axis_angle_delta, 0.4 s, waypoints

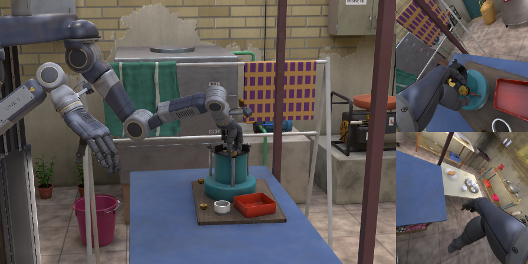R 463 -204 331, 0 0 -100, 100 0 0, 96, tips 15 -12 123, 21 106 124, 4 106 125, -13 107 122, -28 104 102. L 548 426 201, 0 0 -100, 2 -100 0, 31, tips 15 -24 125, 24 -70 126, 7 -70 125, -10 -40 66, -22 -39 59. Base. Camera 1268 -1162 735, -46 85 -26, 88 48 -1

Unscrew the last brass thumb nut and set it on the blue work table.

right position: -0.1 0.0 0.1; rotation: -0.26 -0.96 -0.07 0.1
left position: -0.1 0.0 0.0; rotation: 0.00 0.00 -1.00 50.7; gripper: 3.1; thumb: 0.0 0.1 0.0; middle: 0.0 0.0 0.0; ring: 0.0 0.0 0.0; little: 0.0 0.0 0.0
base: 0.0 0.0 0.0
